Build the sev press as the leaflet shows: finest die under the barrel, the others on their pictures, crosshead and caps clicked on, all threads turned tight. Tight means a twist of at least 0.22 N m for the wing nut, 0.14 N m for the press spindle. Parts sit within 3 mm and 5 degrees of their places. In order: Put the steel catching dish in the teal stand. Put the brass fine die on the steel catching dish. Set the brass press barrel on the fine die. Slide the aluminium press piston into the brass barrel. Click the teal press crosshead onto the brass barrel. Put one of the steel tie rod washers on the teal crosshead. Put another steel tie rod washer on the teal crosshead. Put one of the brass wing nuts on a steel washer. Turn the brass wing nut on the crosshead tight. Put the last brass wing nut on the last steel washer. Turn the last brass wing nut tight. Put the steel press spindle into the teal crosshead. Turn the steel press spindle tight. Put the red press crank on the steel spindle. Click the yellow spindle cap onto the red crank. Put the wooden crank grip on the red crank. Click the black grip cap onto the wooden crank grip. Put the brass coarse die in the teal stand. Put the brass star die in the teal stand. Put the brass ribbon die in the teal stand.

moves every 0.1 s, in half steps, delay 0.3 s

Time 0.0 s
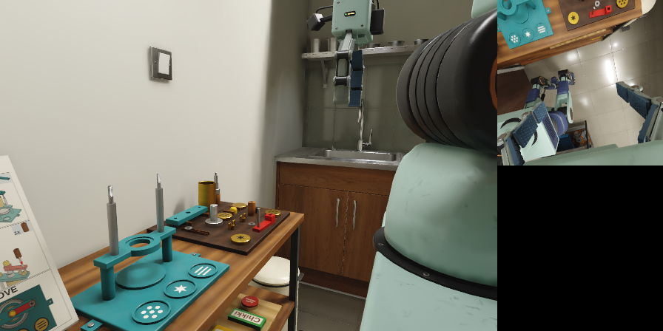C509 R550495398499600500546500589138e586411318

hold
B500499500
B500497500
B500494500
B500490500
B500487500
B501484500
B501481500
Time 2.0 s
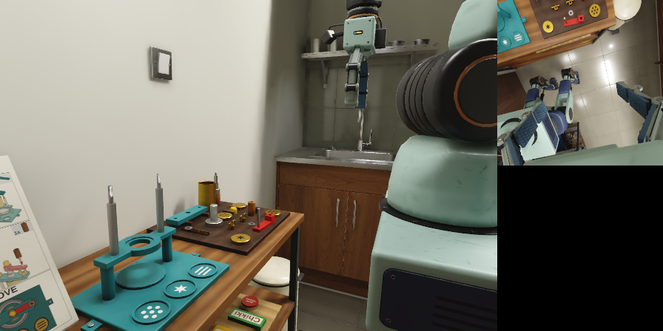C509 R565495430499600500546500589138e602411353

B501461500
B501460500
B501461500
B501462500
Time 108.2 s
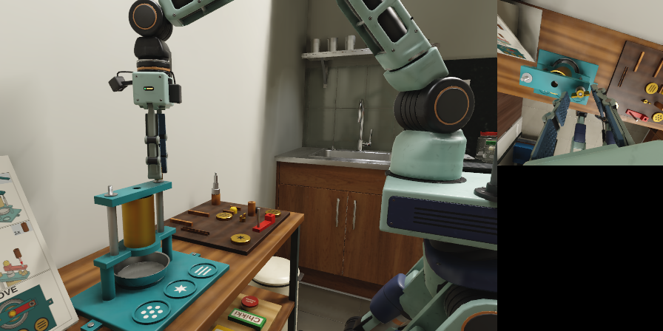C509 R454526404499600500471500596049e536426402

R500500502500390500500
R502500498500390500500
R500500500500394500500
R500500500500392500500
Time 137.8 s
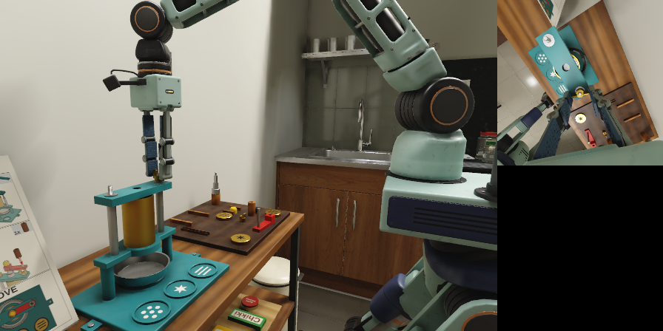C509 R454527405499600500438499579037e536426403

R498502498502576500500
R498502500502564502500
R498502500502554502500
R498502500502542500500
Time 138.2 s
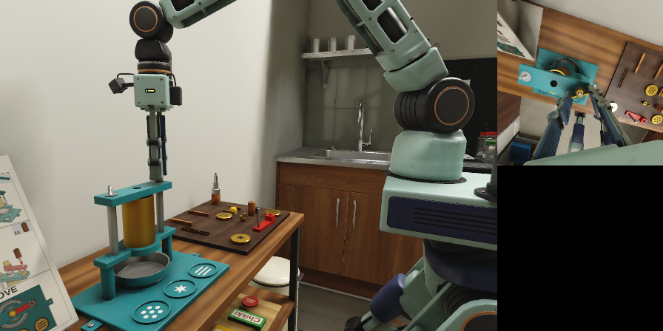C509 R454527404499600500504500600037e536426399

R498502500500530500500e499504484
R498502500500516500500
hold
hold
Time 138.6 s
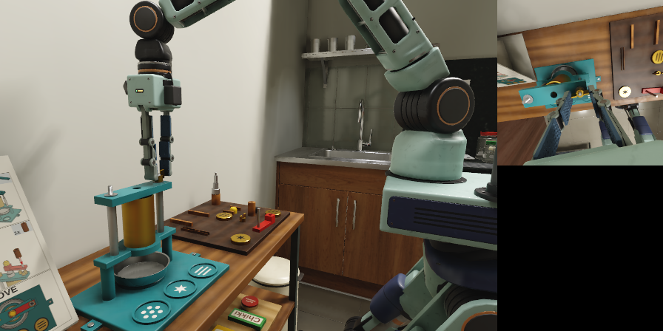C509 R454527404499600500538500592037e536427396

R500502500500502500510
hold
hold
hold
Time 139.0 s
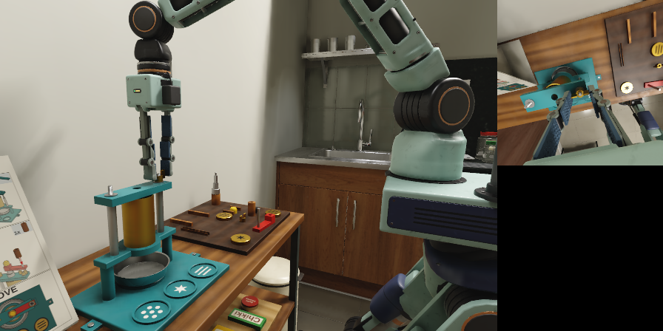C509 R454527404499600500542500591037e536427395

hold
hold
R500480500
R500462502
R509448506
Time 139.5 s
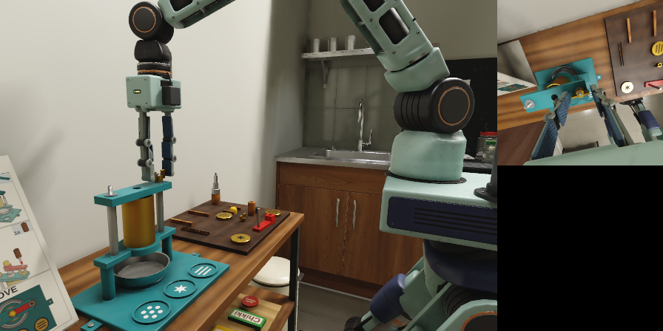C509 R454527404499600500543500590047e536427395

R521450514
R540472524
R557506537500500500500
R564534552
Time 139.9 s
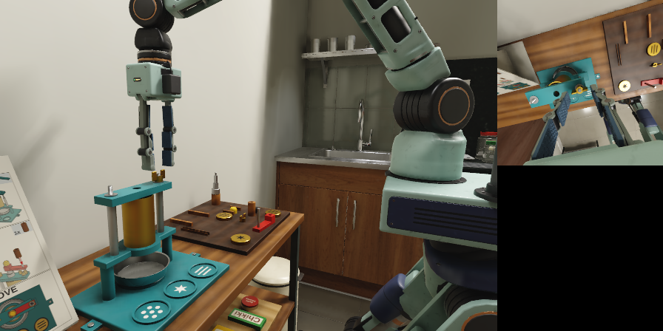C509 R455519405499600500543500590047e540423396

R564548562
R559556569500502500500
R554556573
R549556578
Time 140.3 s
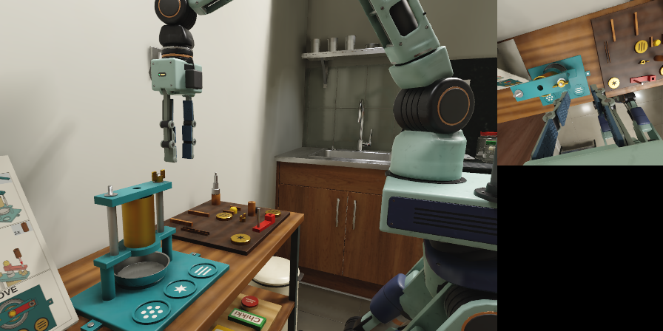C509 R467521415499600500543500590047e548418401

R545556580
R541556579
R541554579
R542556583
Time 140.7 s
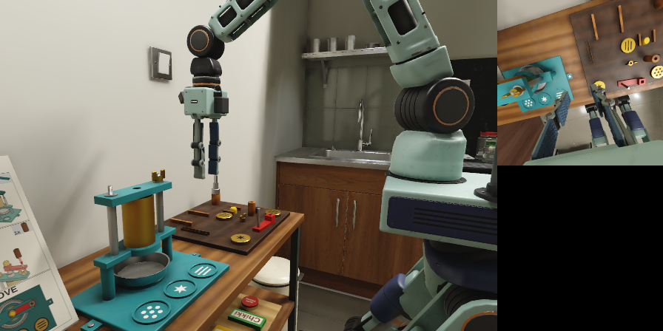C509 R478534432498600500543501590047e549417407

R537554582
R537556582502502500500
R539558582
R535560572
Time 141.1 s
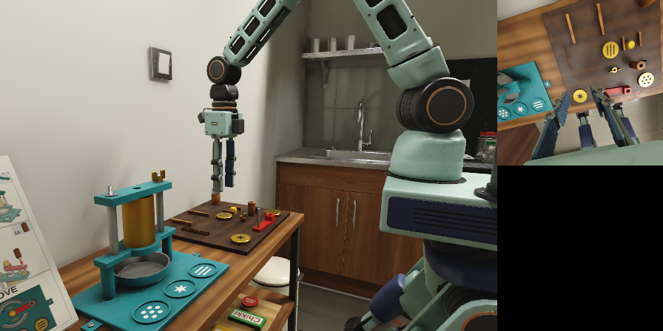C509 R487546450499600500543500590047e544420416

R532558565e476530544
R520550545500500502500e479526535
R512540528
R507526513
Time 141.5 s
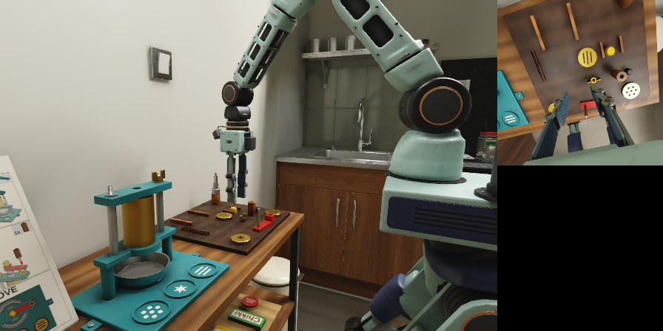C509 R494559467499600501544500590047e539426426

R503516505
R500508500
hold
hold
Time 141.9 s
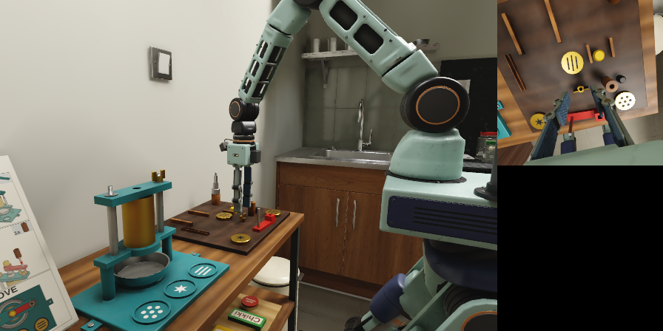C509 R497566472498600501544500590047e537430431

hold
R500510500500500498500
R502522500
R502526500
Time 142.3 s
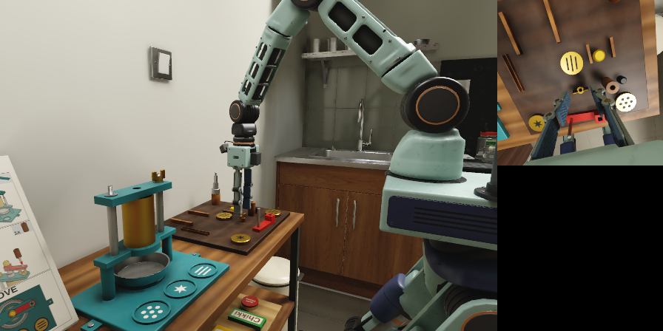C509 R497567472498600501544500590047e536430431

R500522500
R500518500
R500512500
hold
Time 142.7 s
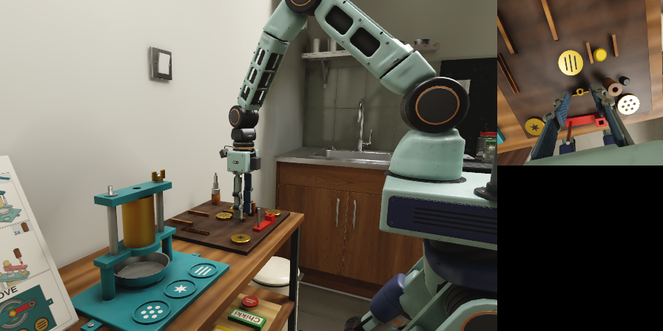C509 R497572472499600501544500590047e534433432

hold
R500500500500500500460
R500500500500500500460
R500500500500500500460
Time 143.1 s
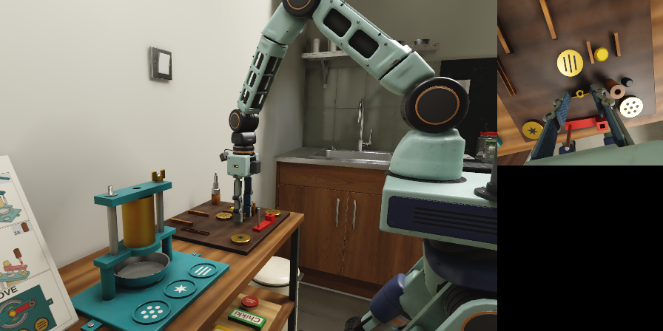C509 R497574472499600501544500590047e533434433

R500500500500498500462
hold
R500500500500500500500
hold
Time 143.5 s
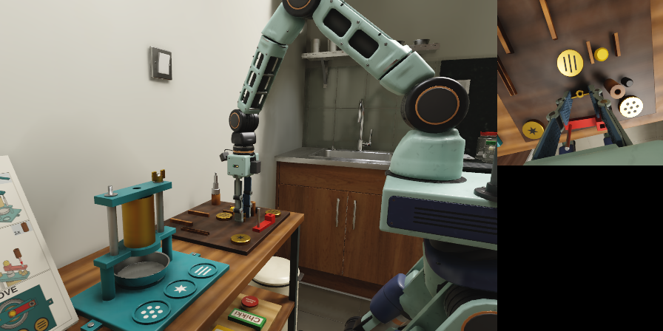C509 R497574472499600501544500590037e533434433

hold
R498482498
R497460495
R492436479500496500500
R486422460500490500500
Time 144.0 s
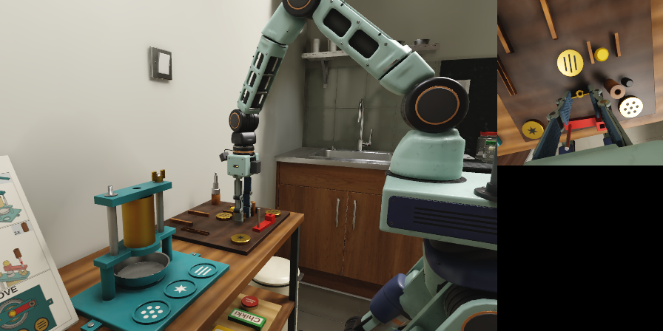C509 R497573472499600501544500590037e534433432

R480420441500484498500
R475430428500482498500
R471438418500478498500
R470446412500476500500
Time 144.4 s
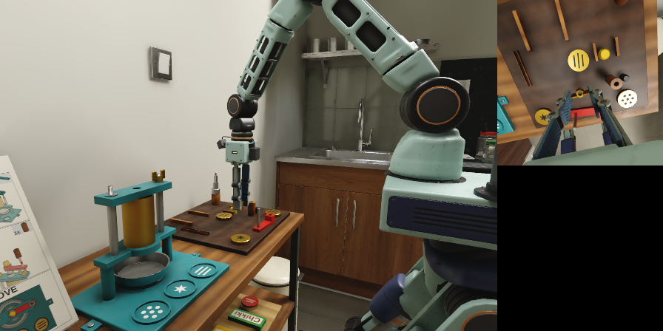C509 R495559466498600501539500592037e541424424

R466450407500476500500
R466456407498476500500
R466458407498476500500
R464460407498476500500
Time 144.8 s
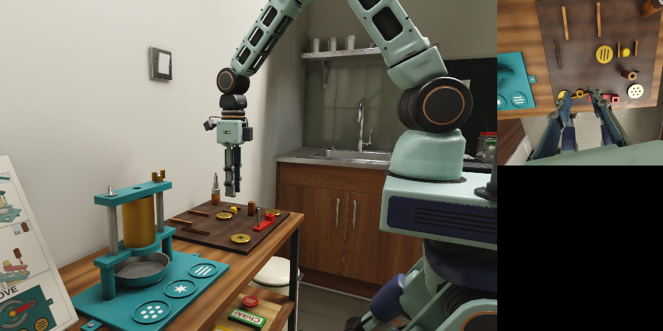C509 R489546447499600501523499597037e548418413

R461460402500476500500
R462464404500476498500
R461462408498476500500
R456462407498476500500e494506469
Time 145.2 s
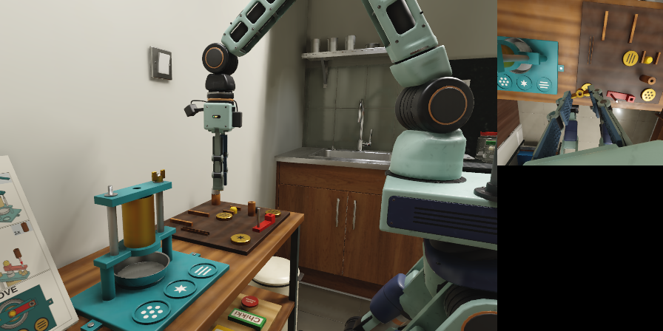C509 R482536427499600501505499600037e551415406

R453462412498478500500
R447462413498478500500
R440462418498476500500
R433462424500476500500
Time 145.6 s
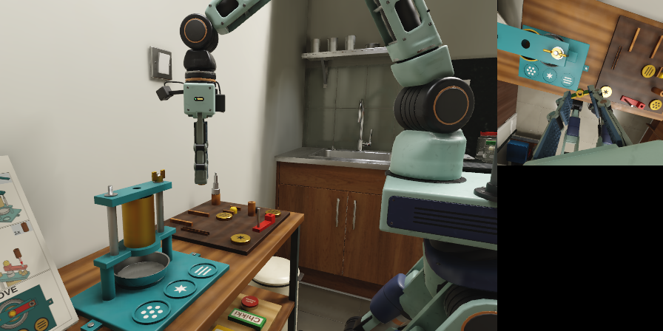C509 R473528406499600500487500599037e550417400

R423466434500476500500
R417470446498478502500
R417480456498486502500
R425492464498490502500
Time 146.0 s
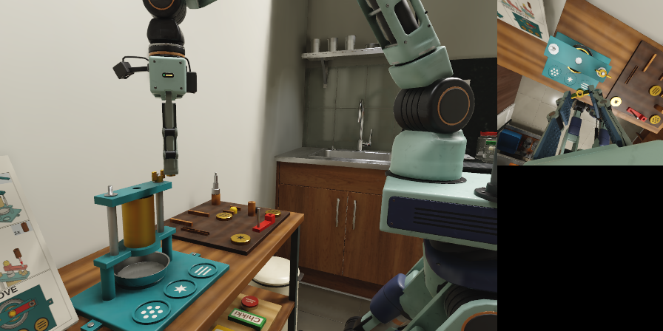C509 R460519388499600500470500595037e541423395

R446512474
R471526488
R489526494
R496518499
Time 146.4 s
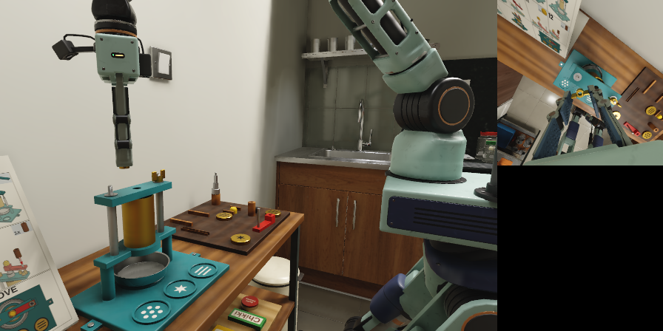C509 R443516378499600500459500591037e529435392

R500508500500500500500
hold
hold
R500502502
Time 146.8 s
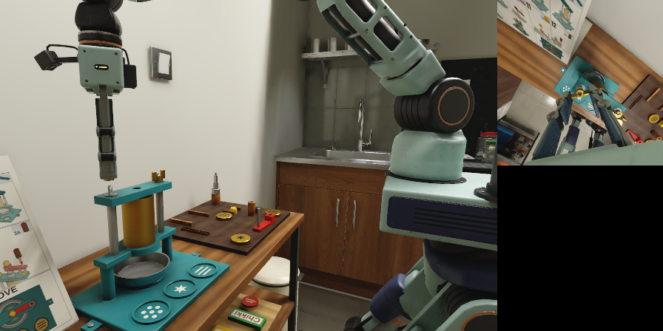C509 R441521377499600499459500591037e527437391

R500506502502500500500
R500510502
R500510500
R500510500500502500500
R502510500
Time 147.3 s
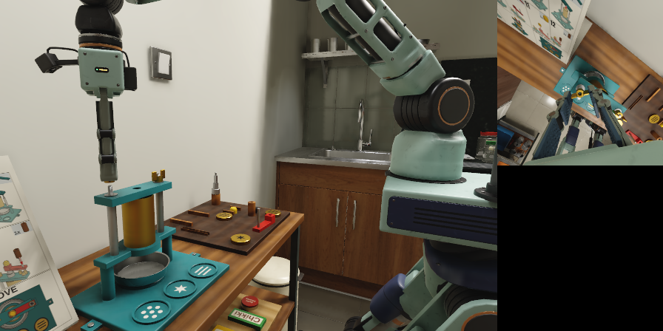C509 R441522377499600500459499591037e527437391

R502510500
R500510500
R500510500
R500510500
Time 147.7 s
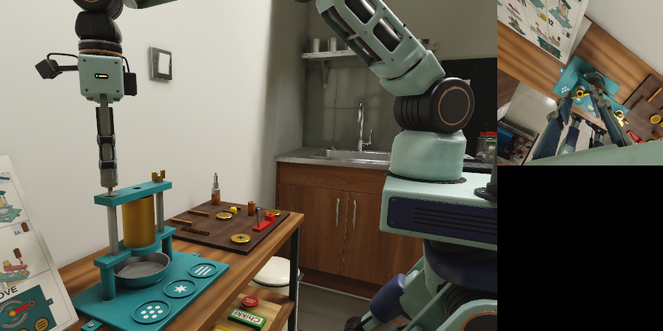C509 R441524377499600500460499592037e527437391

R500508500
hold
R500500500
hold
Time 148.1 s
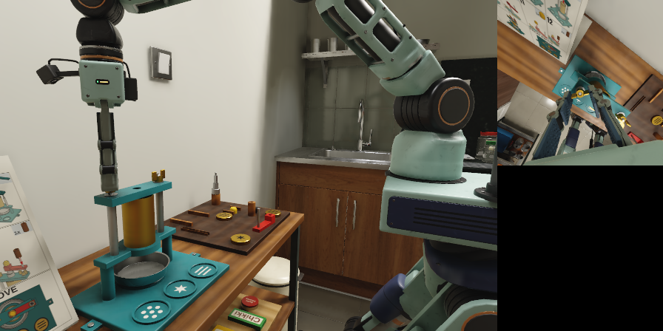C509 R441525377499600500460499592037e526438391

hold
hold
hold
hold
R500500500500532500500
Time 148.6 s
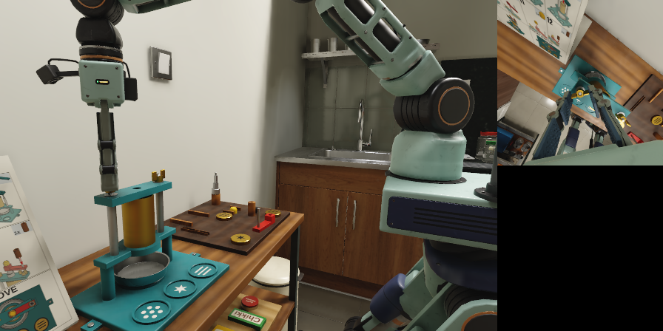C509 R441525377499600500460499592037e526438391

R500500500500566500500
R500500500502588500500
R500500500500600500500
R500500500500604500500
R500500500500608500500
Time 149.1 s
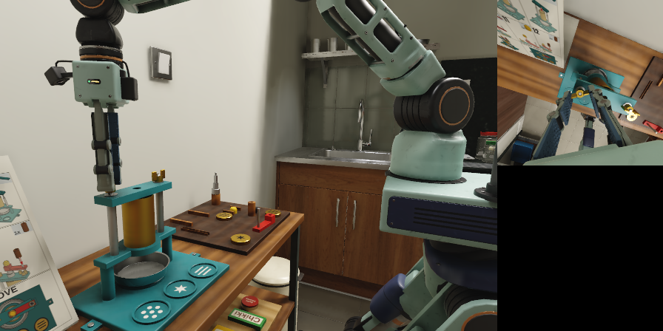C509 R441525377499600500501500600037e527438389

R500500502500610500500
R500500502500610500500
R500500502500608500500
R500500502500608500500
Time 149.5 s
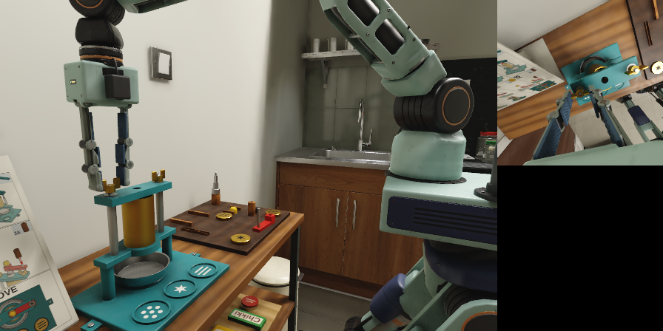C509 R441526377499600500572501569037e527439384

R500500502500610500500
R500500502500610500500
R500500502500608500500e503510473
R500500502500608500500
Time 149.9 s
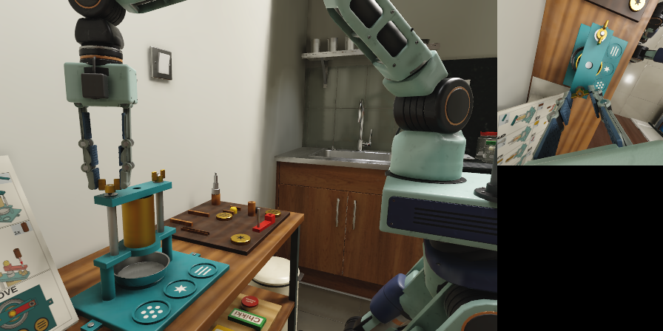C509 R441526377499600500600501494037e528440380

R500500502502608500500
R500500502502608500500
R500500502500598500500
R500500502500578500500
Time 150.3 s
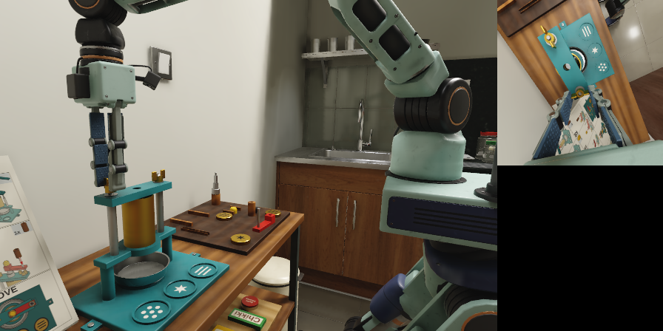C509 R441526377498600500565501424037e528442375

R500500502500544500500
R500500502500516500500
hold
hold
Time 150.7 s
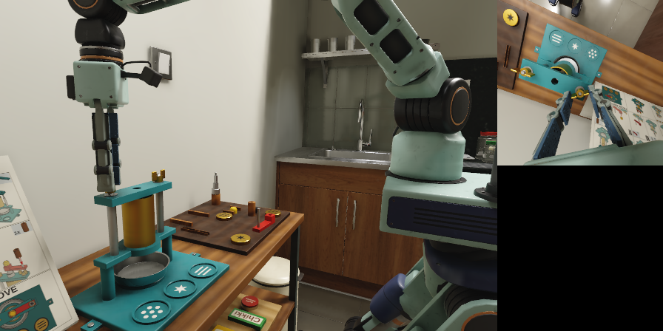C509 R441526377498600500514500401037e529443372

R500500502500500500512
hold
hold
hold
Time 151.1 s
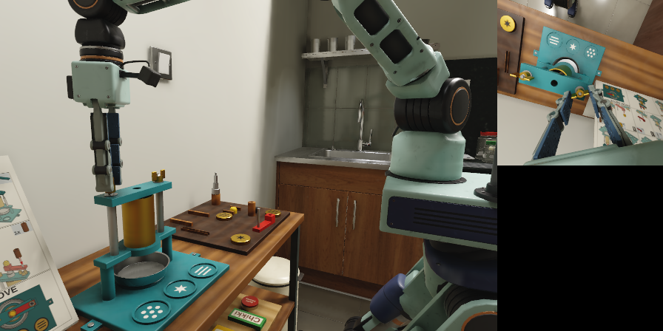C509 R441526377498600500512500401038e529443372

R502502498500494500500
R500502498500468500500
R500500498500436500500
R500498500500412500500
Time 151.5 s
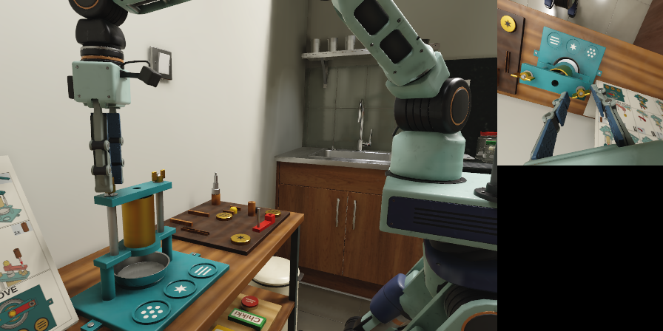C509 R441526378498600500514500401049e529443372

R500498502500400500500
R500500500500394500500
R500500500500392500500
R500500500500392502500e501492514
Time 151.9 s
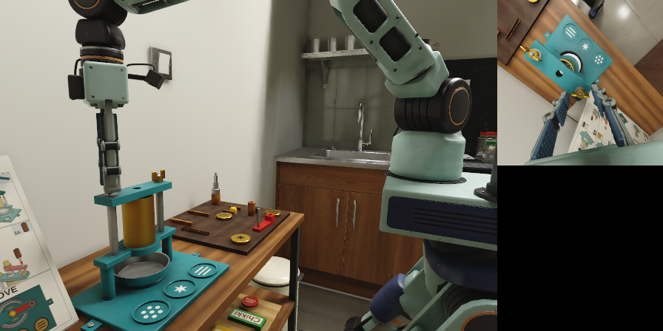C509 R441526377498600500568501426049e529441376

R500500500500390502500
R500500500502394500500
R500500500502392500500
R500500500500392500500
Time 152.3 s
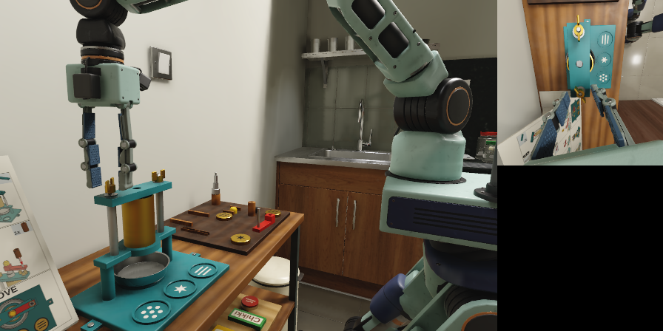C509 R441526377498600500600502499049e528440380

R500500500500392500500
R500500500500392500500
R500500500500392500500
R500500500500392500500
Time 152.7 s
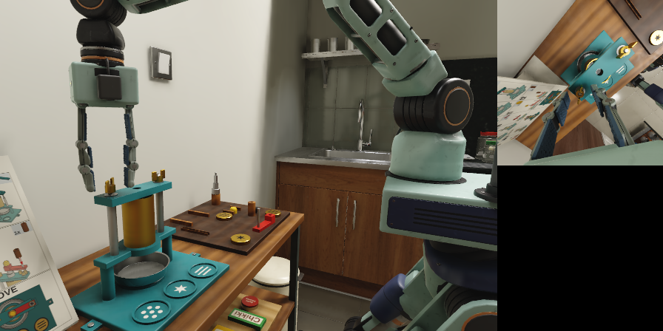C509 R441526377498600500569501572049e528438385

R500500500500394500500
R500500500500392500500
R500498500500390502500
R500498500500390502500
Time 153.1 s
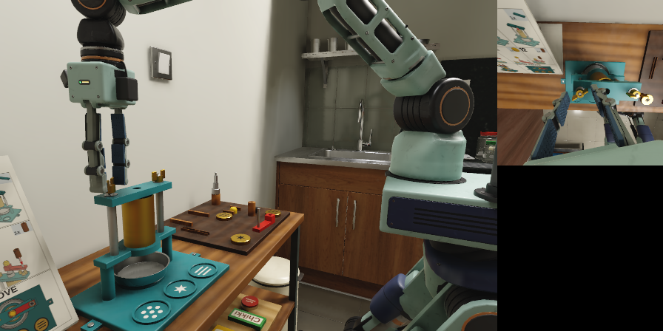C509 R441526377498600499496501600049e527438390

R500500500500392500500e497500513
R500502500502390500500
R500502500502392500500
R500500500500394500500
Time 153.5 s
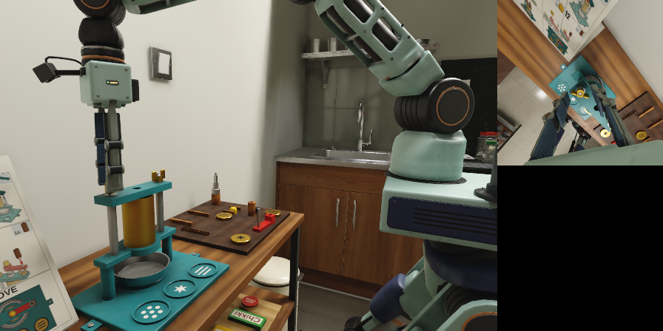C509 R441526377498600499424499565049e526437394

R500498500500392500500
R500500500500392500500
R500500500500394500500
R500500500500390502500
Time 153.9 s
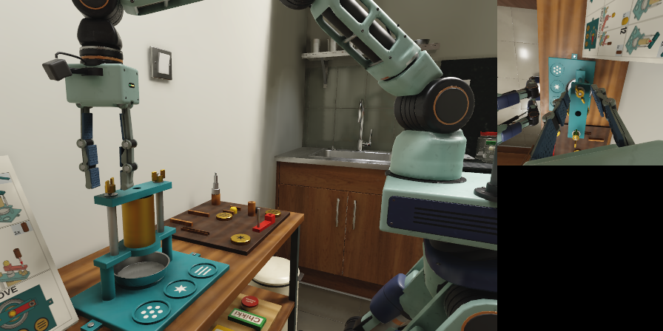C509 R441526377499600500401499488049e525438398

R500500500500390502500
R500500500500392500500
R500500500500394500500
R500500500500406500500
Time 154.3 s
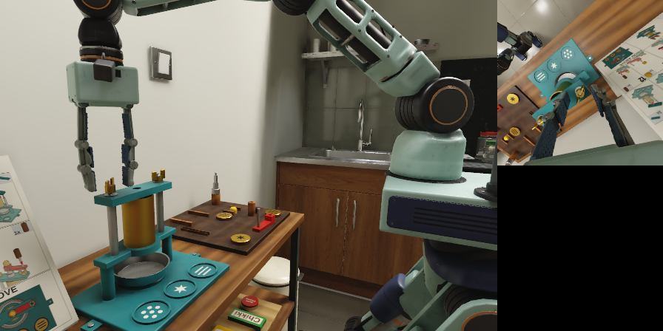C509 R441526377498600500440499420049e524439403

R502500500500422500500
R500500500500456500500
R500500500500484500500
hold
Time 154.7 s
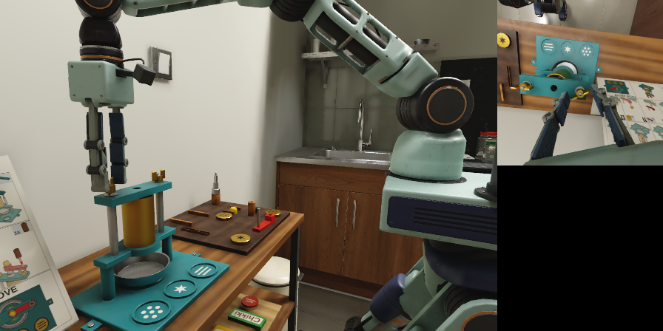C509 R441526377499600500506500400049e523440407

R500500500500500500460
R500500500500500500460
R500500500500502500460
R500500500500502500460
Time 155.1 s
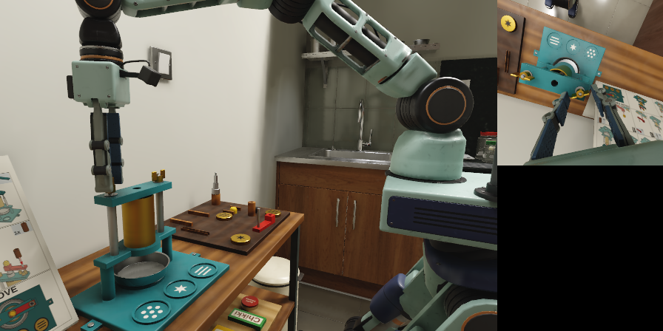C509 R441526377499600500513500401048e523440408

hold
hold
hold
hold
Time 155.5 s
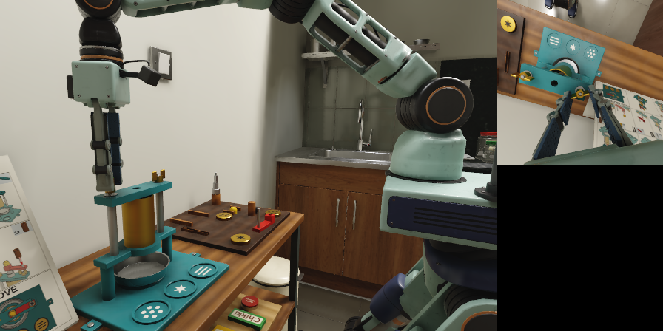C509 R441526377499600500513500401037e523440407

R500500500500532500500
R500500500500566500500
R500500500500588500500
R500500500500602500500
R500500500500606500500
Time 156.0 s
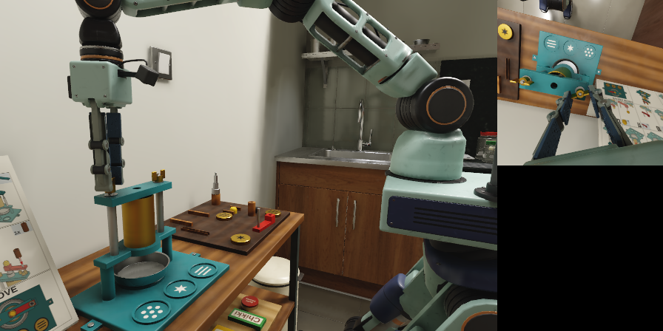C509 R441526377499600500489500401037e523440406

R500502500500606500500
R500502500500608500500
R500502500500610500500
R500502502500608500500
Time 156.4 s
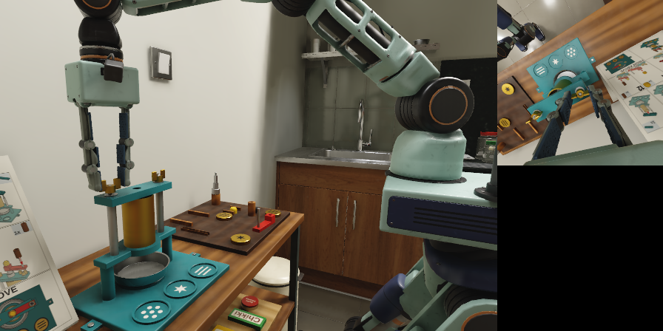C509 R441526377498600500422499437037e524438402

R500502502500606500500
R500502502500608498500e505500473
R500502502500610498500
R502502502500610500500
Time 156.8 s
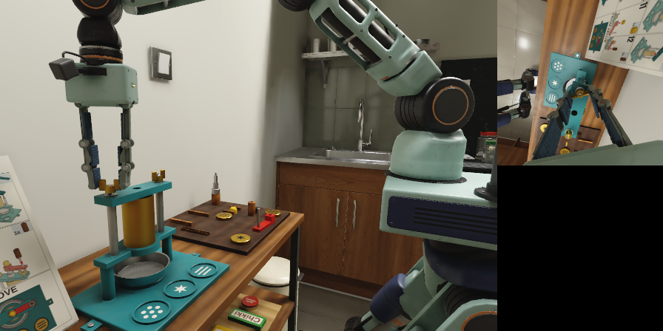C509 R441526377499600500401499514037e525438397

R502502502500610498500
R502502502500608498500
R502502502500610498500
R502502502500610498500
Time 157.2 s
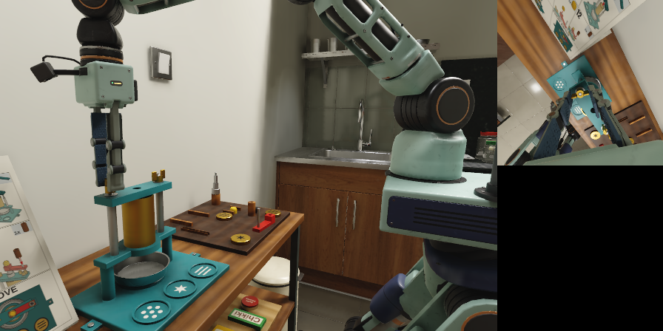C509 R441526377498600500442499581037e526437392

R502502500500608498500
R502502500500608498500
R502502500500610498500
R502502500500608500500
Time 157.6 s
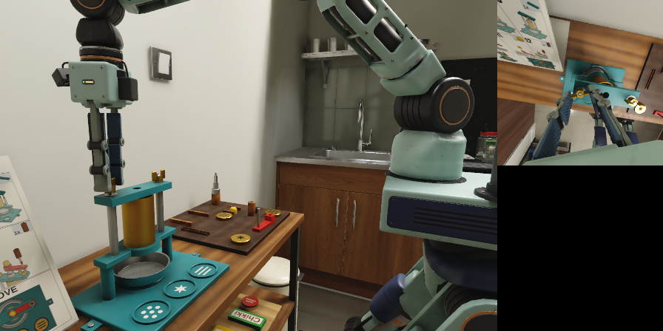C509 R441526377499600500519500598037e527438388

R502502500500606500500
R502502500498608500500
R502502500498610500500
R500502500500608500500
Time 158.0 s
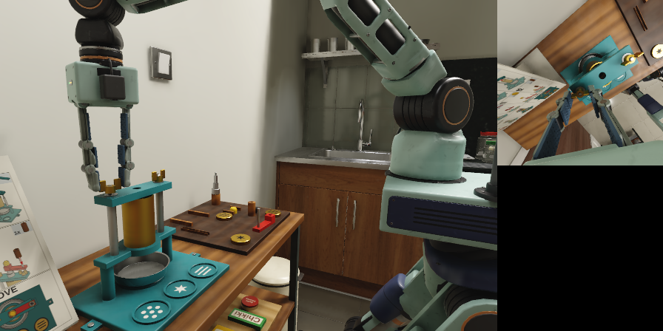C509 R441526377499600500585501553037e527439383

R500502500500608500500e503510473
R500502500500610500500
R500502500500608500500
R500502500500608500500
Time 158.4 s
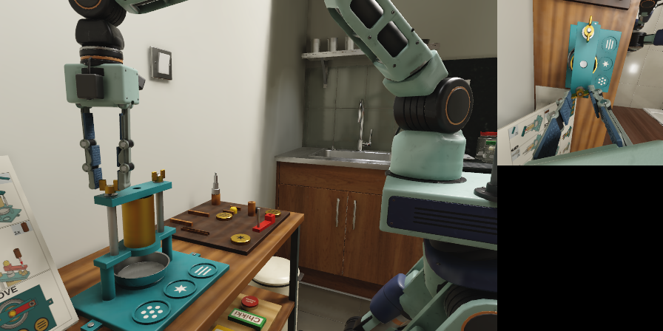C509 R441526377499600499596501474037e528440379

R500502500500604500500
R500502500500594500500
R500502500500578498500
R500502500500546498500
